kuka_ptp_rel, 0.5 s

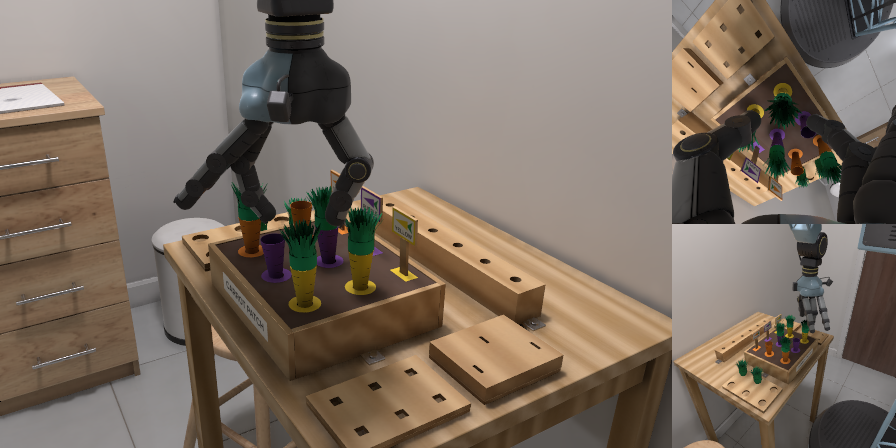R joints -63 67 -37 141 -60 -40 -53, 380 137 193, 0 0 -100, -88 47 0, 58, tips 0 -41 176, 30 125 157, 0 40 178, -30 125 157. Torso joints 814. Camera 217 -503 472, 28 87 -42, 95 -31 0

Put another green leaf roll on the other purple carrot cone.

PTP_REL {A1 -4.79, A2 -9.34, A3 6.05, A4 -5.18, A5 -12.59, A6 12.46, A7 20.92}
GRIP(63.6)
SET_thumb({thumb_x 0.0, thumb_y -2.2, thumb_z 0.0})
SET_middle({middle_x 0.0, middle_y 2.2, middle_z 0.0})
